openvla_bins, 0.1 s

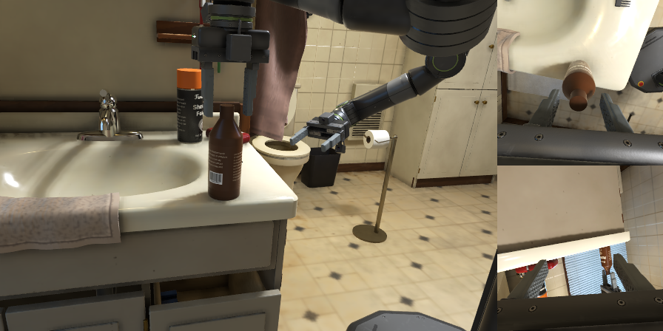R 163 -59 1017, -66 46 -60, 74 20 -65, 90. L -32 -92 606, -5 94 34, 92 -8 37, 56. Camera 1124, 6 -94 -34

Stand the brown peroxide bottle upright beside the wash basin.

128 128 128 128 128 128 209 128 121 126 128 128 128 129
